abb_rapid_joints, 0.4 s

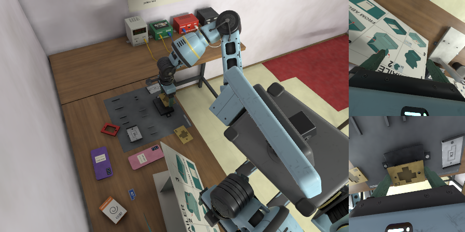R joints 76 140 -72 126 -68 57 -4, 183 -580 62, -1 0 -100, -18 -98 1, 87. L joints 154 16 -84 96 -61 100 -96, 431 23 267, 0 0 -100, 0 100 0, 110. Torso joints 273. Base. Camera 639 82 984, -37 -47 -80, -81 59 2
T_ROB_R: MoveAbsJ [76.0,140.1,-72.2,126.5,-68.4,56.6,-4.0], vmax, fine, tool0;
T_ROB_R: g_MoveTo 87.1;
T_ROB_L: MoveAbsJ [153.6,16.5,-83.6,96.0,-61.0,100.4,-96.2], vmax, fine, tool0;
T_ROB_L: g_MoveTo 110.0;
Set_torso [272.8];
Set_base [0.0,0.0,0.0];

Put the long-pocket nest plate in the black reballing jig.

T_ROB_R: MoveAbsJ [74.2,135.8,-71.2,124.4,-69.6,54.8,-1.6], vmax, fine, tool0;
T_ROB_R: g_MoveTo 81.1;
Set_base [0.1,-0.1,0.0];
